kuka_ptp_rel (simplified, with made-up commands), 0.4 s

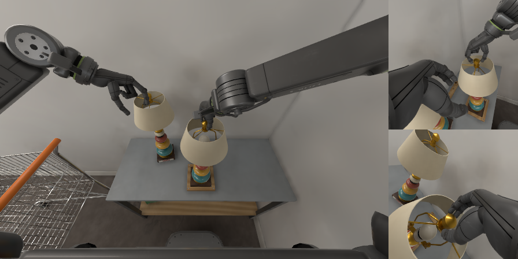R joints 136 28 -126 126 -103 50 -94, 452 -40 484, 0 0 -100, 96 29 0, 31, tips 13 18 104, 20 61 105, 5 61 105, -8 34 55, -18 32 50. L joints 88 66 -63 113 118 -72 17, 430 166 575, -32 -36 -88, -75 67 -1, 47, tips 12 -9 105, 20 -69 105, 5 -69 105, -8 -34 55, -18 -32 50. Torso joints 877. Base. Head 0 48. Camera 133 1 806, 67 0 -74, 0 -100 0

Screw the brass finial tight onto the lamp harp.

R: PTP_REL {A1 0.00, A2 0.06, A3 -0.01, A4 0.02, A5 -0.02, A6 -0.01, A7 -0.03}
R: GRIP(20.7)
R: SET_thumb({thumb_x -0.1, thumb_y 4.3, thumb_z 0.0})
R: SET_index({index_x 0.0, index_y -6.2, index_z 0.0})
R: SET_middle({middle_x -0.5, middle_y -5.8, middle_z -0.1})
L: PTP_REL {A1 0.02, A2 -0.04, A3 -0.01, A4 0.01, A5 -0.03, A6 0.00, A7 0.05}
L: GRIP(47.3)
